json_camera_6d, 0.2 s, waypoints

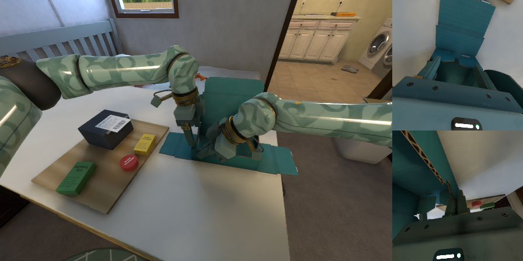R 17 70 443, -59 51 63, -22 65 -73, 3. L -5 6 477, 17 74 65, 21 -67 71, 79. Base. Head 14 42. Camera 390, -2 -74 -67
{"right": {"position": [0.017, 0.070, 0.443], "rotation": [0.780, 0.567, 0.266, -0.223, 0.649, -0.727], "gripper": 0.003}, "left": {"position": [-0.005, 0.006, 0.477], "rotation": [-0.965, -0.017, 0.263, 0.206, -0.674, 0.710], "gripper": 0.079}, "base": [0.000, 0.000, 0.000], "head": [0.250, 0.732]}

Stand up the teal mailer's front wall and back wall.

{"right": {"position": [0.018, 0.069, 0.447], "rotation": [0.779, 0.571, 0.261, -0.235, 0.650, -0.723], "gripper": 0.000}, "left": {"position": [-0.006, 0.020, 0.483], "rotation": [-0.967, -0.016, 0.255, 0.205, -0.647, 0.735], "gripper": 0.090}, "base": [0.000, 0.000, 0.000], "head": [0.250, 0.732]}
